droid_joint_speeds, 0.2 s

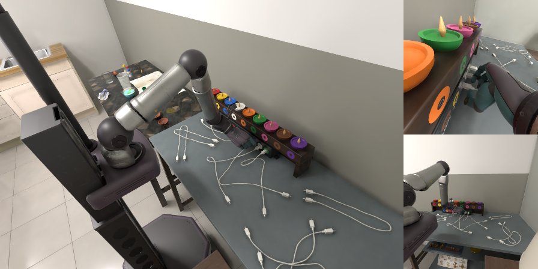R joints 4 67 15 95 76 -61 11, 602 -85 33, 49 -16 -86, -3 -98 17, 10, tips 16 30 106, 17 65 108, 7 45 64, -10 42 57, -22 41 51. Torso joints 776. Base. Camera 46 -650 801, 35 67 -65, 82 -55 -13

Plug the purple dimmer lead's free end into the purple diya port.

[0.11, -0.25, 0.08, 0.35, 0.04, -0.08, 0.09, 0.89, 0.000, 0.000, 0.000, 0.002, -0.005, 0.000, 0.000, -0.004, 0.022, 0.000, -0.002, 0.015, 0.001, -0.007, 0.021, 0.001, 0.000, 0.000, 0.00]
